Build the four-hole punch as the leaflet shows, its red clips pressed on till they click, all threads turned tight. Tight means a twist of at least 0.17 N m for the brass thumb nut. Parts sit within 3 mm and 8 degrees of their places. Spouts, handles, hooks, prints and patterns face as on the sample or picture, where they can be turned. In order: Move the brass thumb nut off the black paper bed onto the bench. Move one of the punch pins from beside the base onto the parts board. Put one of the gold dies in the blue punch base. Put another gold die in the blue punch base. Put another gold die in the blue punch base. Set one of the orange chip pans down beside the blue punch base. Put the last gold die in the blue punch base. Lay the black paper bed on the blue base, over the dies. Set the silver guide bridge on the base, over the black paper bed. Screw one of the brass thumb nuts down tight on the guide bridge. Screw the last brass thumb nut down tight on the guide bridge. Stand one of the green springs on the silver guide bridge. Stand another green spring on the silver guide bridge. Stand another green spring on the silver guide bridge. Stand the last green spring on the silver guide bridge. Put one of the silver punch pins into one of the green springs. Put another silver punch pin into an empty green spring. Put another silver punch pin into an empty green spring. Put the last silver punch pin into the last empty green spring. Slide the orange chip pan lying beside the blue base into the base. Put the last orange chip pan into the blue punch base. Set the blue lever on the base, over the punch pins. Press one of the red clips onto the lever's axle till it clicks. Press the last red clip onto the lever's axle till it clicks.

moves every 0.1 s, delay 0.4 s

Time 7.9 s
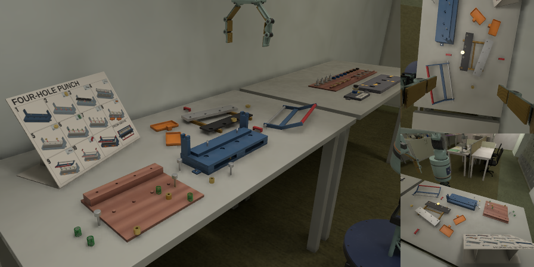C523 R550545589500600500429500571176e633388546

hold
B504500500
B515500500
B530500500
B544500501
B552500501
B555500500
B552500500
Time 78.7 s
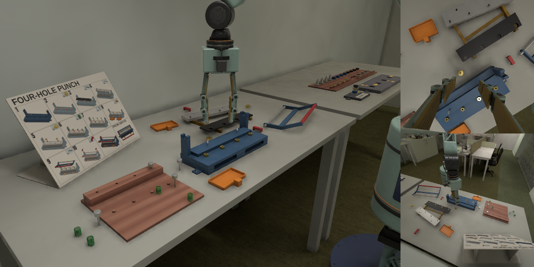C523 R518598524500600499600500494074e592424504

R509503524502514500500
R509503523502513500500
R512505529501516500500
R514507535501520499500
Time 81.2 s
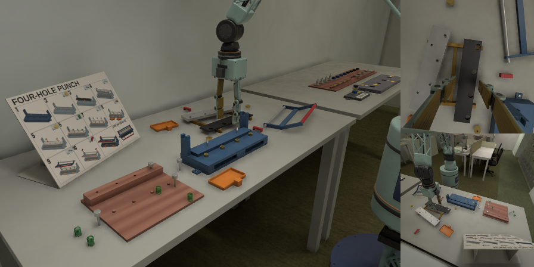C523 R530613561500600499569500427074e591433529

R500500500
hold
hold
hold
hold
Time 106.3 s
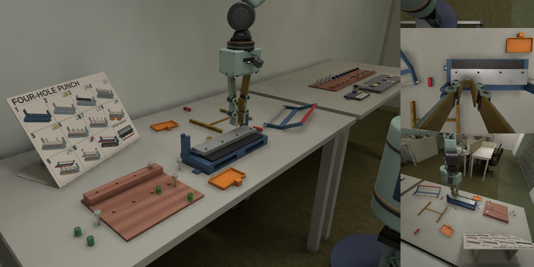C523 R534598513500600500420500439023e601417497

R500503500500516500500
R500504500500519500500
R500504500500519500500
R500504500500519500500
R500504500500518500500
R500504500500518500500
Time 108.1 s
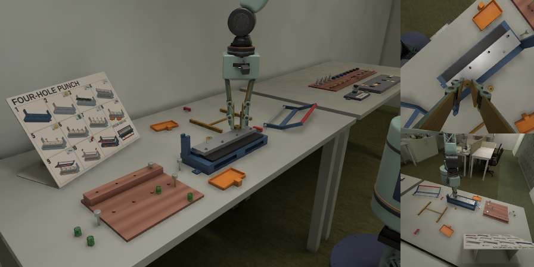C523 R534602513500600500401500514023e598419498

R494499487
R493497482
R497498487
R506499502
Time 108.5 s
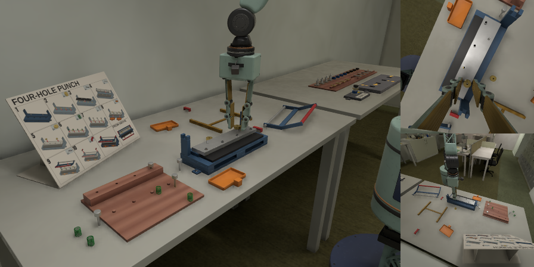C523 R534602512500600500411500546026e597420498

R516500525
R519500536
R510500527
R495501504
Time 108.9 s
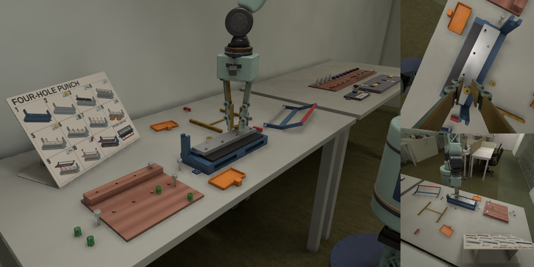C523 R532601508500600501411500545027e597419495

R482500478
R482500465
R491500473
R507500496
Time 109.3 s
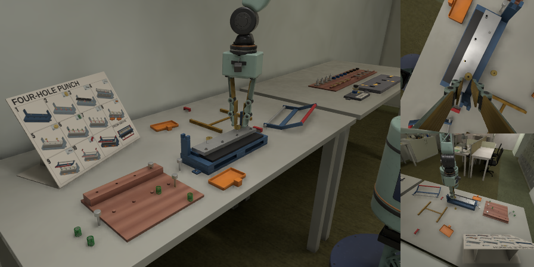C523 R535601517500600499411500545027e599419501

R519500523
R519500536
R510500528
R495500504
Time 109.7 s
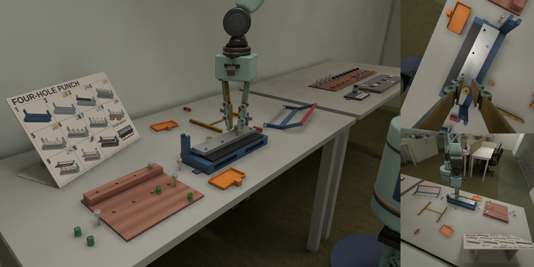C523 R532601508501600501411500545028e597420495

R481500477
R482500464
R491500473
R506500497
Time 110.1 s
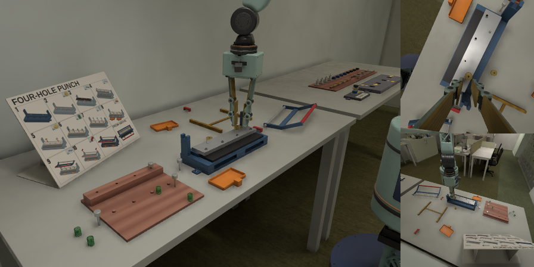C523 R535601518500600499411500545027e599419501

R519500523
R519500536
R510500527
R495500504
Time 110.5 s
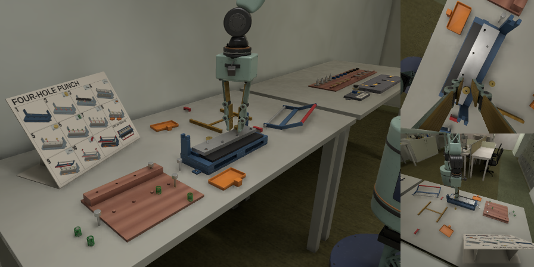C523 R532601508501600501411500545027e597419495

R481500477
R481500465
R491500473
R506500496
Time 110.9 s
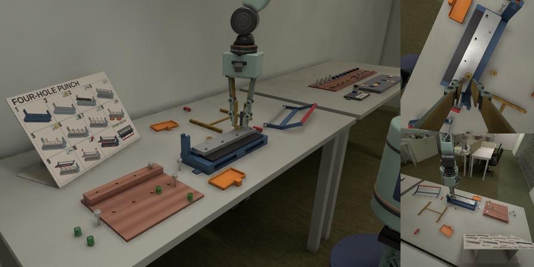C523 R535601518500600499411500545027e599419501

R519500523
R519500536
R510500527
R495500504
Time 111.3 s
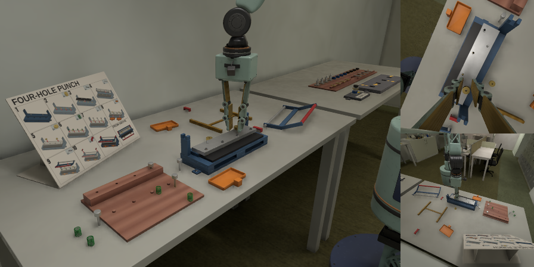C523 R532601508501600501411500545028e597420495

R482500478
R481500465
R491500473
R506500496
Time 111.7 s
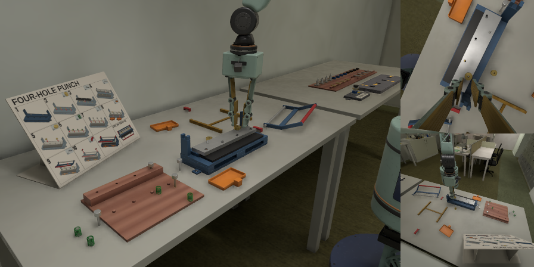C523 R535601518500600499411500545027e599419501

R519500523
R519500535
R510500527
R495500504
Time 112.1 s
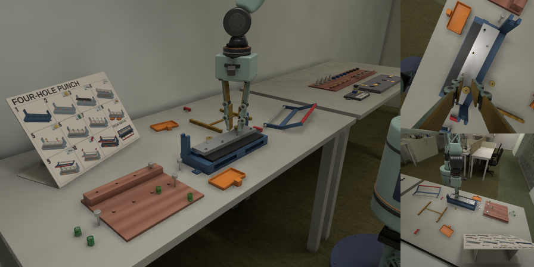C523 R532601508501600501411500545028e597420495

R481500477
R481500464
R491500473
R506500497
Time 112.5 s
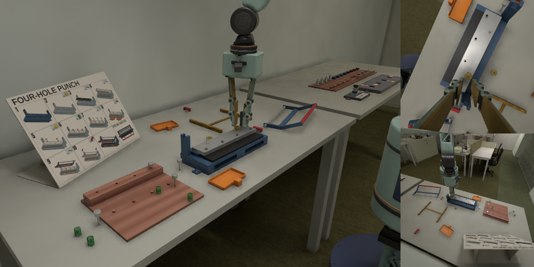C523 R535601518500600499411500545027e599419501

R519500523
R519500536
R510500527
R495500505
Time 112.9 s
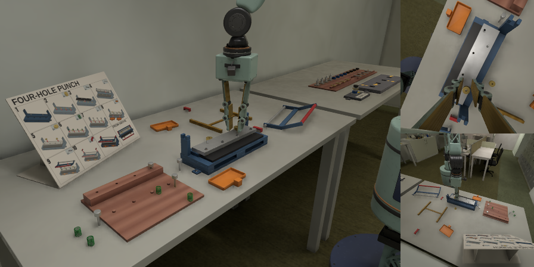C523 R532601508501600501411500545027e597420495

R481500478
R482500464
R490500471
R505501494
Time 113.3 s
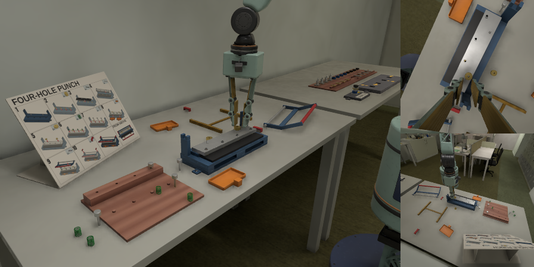C523 R535601518499600499411500545027e599419501

R518500523
R519500536
R511500527
R495501504
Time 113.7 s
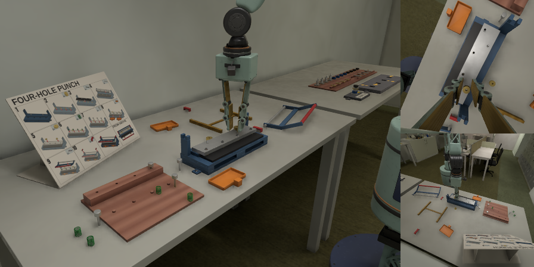C523 R532601508501600501411500545027e597420495

R481500478
R483500469
R493500487
R505500507500500502485
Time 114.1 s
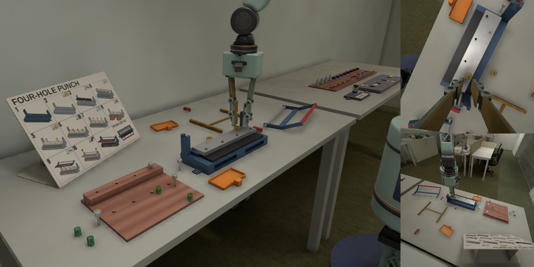C523 R535602516500600499411501545027e599419501

R507500511
hold
R501500501
hold
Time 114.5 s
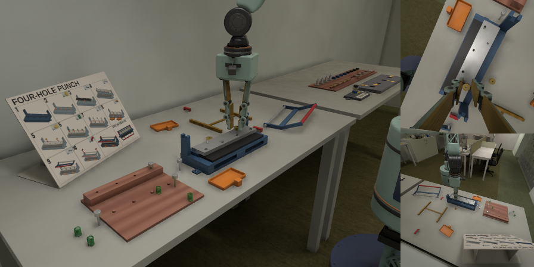C523 R533601512501600501411501545026e597419497

hold
hold
hold
R501500501500512500500
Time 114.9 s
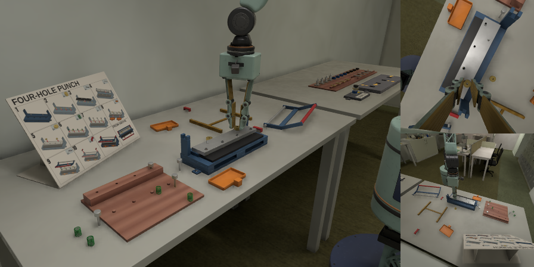C523 R534601512500600500411500545023e598419498

R501500501500524500500
R500500500500499500500
hold
hold
hold
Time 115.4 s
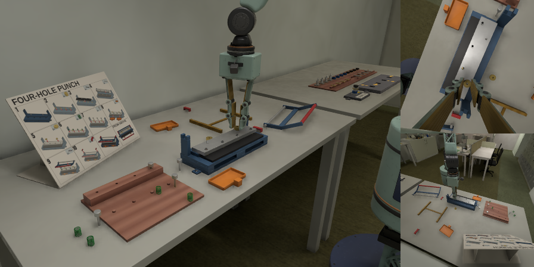C523 R534601513499600499418500558023e598419498

hold
R500500500500511500500
R500500500500521500500
R500500500500518500500
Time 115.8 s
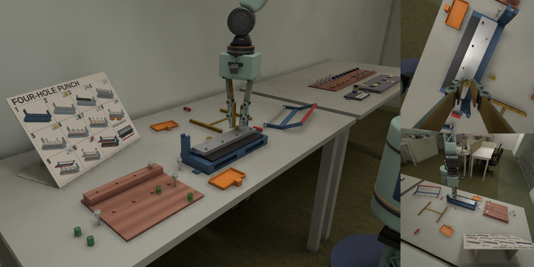C523 R534601513500600500413500549023e598419498

R500500500500509500500
hold
hold
R500500500500502500510
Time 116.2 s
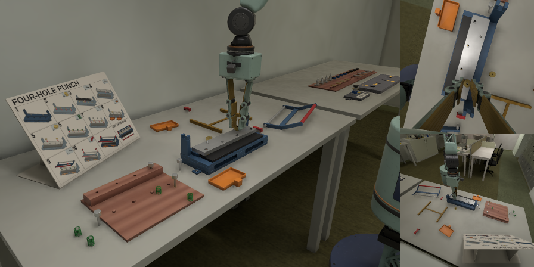C523 R534601513500600500423500563023e598419498

hold
hold
hold
R500499500
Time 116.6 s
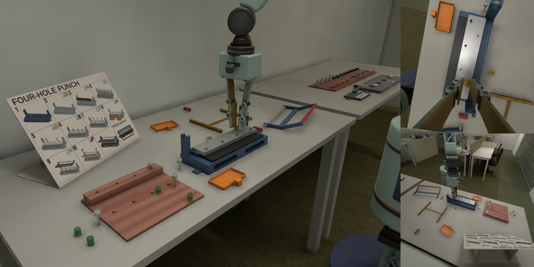C523 R534601513500600500424500565023e598419498

R500495500
R500490500
R499488500500497500500
R497489501500493500500
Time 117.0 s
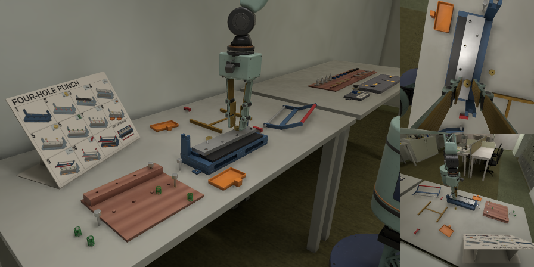C523 R534601513500600500425500566033e598419498

R490490503500486500500
R482492506500480500506
R472500509500474500500
R466508511500469500500
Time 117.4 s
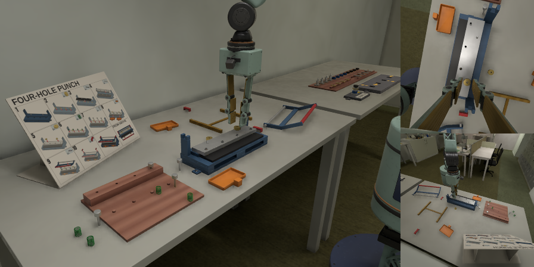C523 R533597513499600500422500562033e601417497

R463513512500466500500
R466516511500466501500
R471521509501468501500
R479524507501472502500
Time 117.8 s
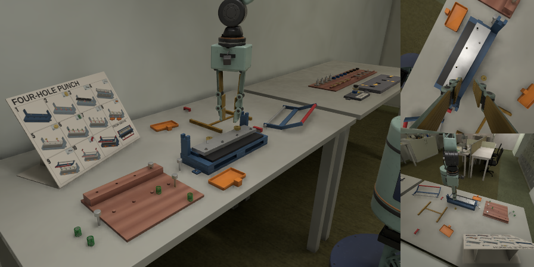C523 R523596516500600499404500529039e596421499

R488522504500479502500
R495517502500486502500
R499512500501493502500
R500509500
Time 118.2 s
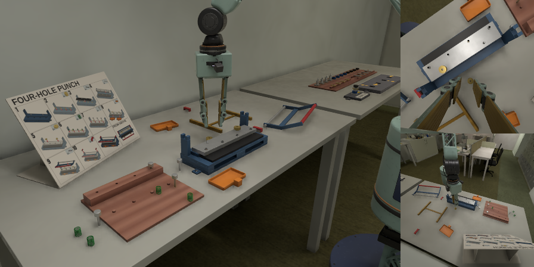C523 R510604520501600500402501483039e584431502

R500505500
R500502500
R500500500
hold
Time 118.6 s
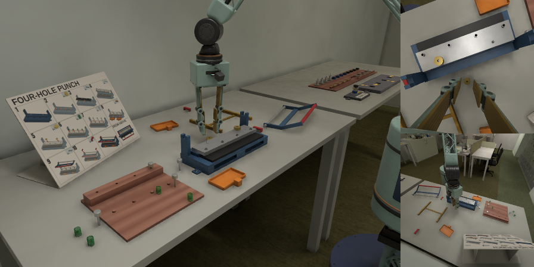C523 R509610521500600500405500469039e581434503

hold
R500503501500501500500
R500507501499502499500
R500510500499502499500
R500512500
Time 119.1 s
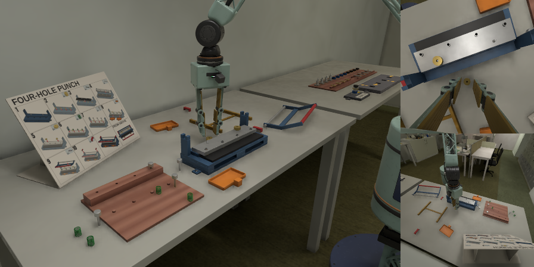C523 R509611521500600500405500470039e581434503

R500511500
R500509501500500501480
R500504500500499501500
R500500500500498500500
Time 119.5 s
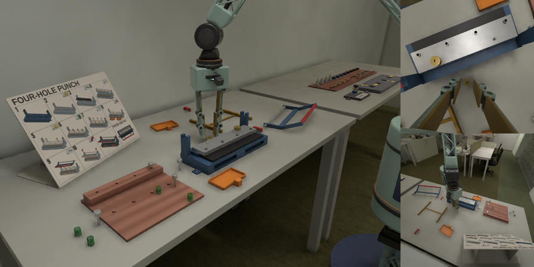C523 R509614521501600499404500472039e578436504

hold
R500500500
hold
hold
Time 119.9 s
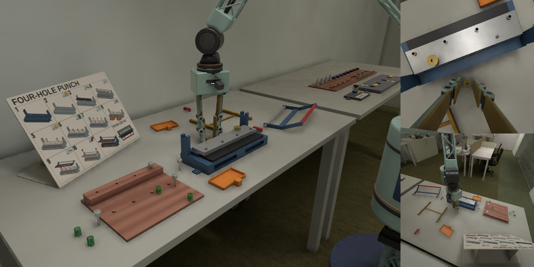C523 R509617521500600499404500471025e577438505

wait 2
R500495500
R500489500500499500500
R500485498500497500500
R500484495500495500500
R499479483500491500500
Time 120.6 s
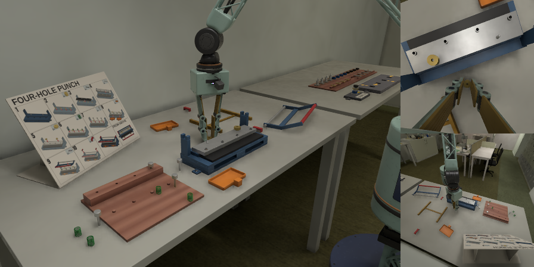C523 R509617521500600499404500470022e578437505

R498472469500486500500
R497471455501481499500
R496474447500479499500
R496478446499480499500
